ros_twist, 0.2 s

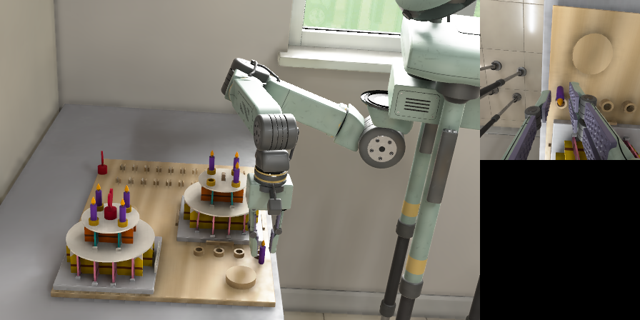R 448 385 861, 0 0 -100, 96 28 0, 26. Camera 336 1499 1570, 14 -89 -43, -98 -19 7

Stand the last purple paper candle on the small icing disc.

twist: {linear: {x: 0.001, y: 0.000, z: -0.038}, angular: {x: 0.00, y: 0.00, z: 0.00}}
gripper: {position: 0.026}
